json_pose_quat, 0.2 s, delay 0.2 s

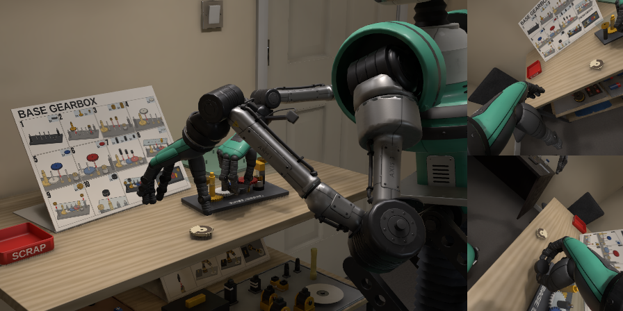R 451 90 75, 0 1 -100, 14 99 1, 25, tips 15 26 124, 24 67 125, 6 66 125, -10 40 60, -21 39 55. L 315 456 174, 0 0 -100, -100 0 0, 96, tips 15 12 123, 21 -106 124, 4 -106 125, -13 -107 122, -28 -104 102. Base. Camera -413 1284 580, 57 -77 -28, -80 -59 0
{"right": {"position": [0.451, 0.090, 0.075], "rotation": [0.002, -0.069, -0.998, -0.004], "gripper": 0.025, "thumb": [0.015, 0.026, 0.124], "index": [0.024, 0.067, 0.125], "middle": [0.006, 0.066, 0.125], "ring": [-0.010, 0.040, 0.060], "little": [-0.021, 0.039, 0.055]}, "left": {"position": [0.315, 0.456, 0.174], "rotation": [0.000, 0.707, -0.707, 0.000], "gripper": 0.096, "thumb": [0.015, 0.012, 0.123], "index": [0.021, -0.106, 0.124], "middle": [0.004, -0.106, 0.125], "ring": [-0.013, -0.107, 0.122], "little": [-0.028, -0.104, 0.102]}, "base": [0.000, 0.000, 0.000]}

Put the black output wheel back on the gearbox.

{"right": {"position": [0.476, 0.085, 0.130], "rotation": [0.002, -0.145, -0.989, -0.003], "gripper": 0.011, "thumb": [0.018, 0.055, 0.114], "index": [0.022, 0.051, 0.120], "middle": [0.005, 0.053, 0.120], "ring": [-0.010, 0.041, 0.057], "little": [-0.021, 0.040, 0.052]}}
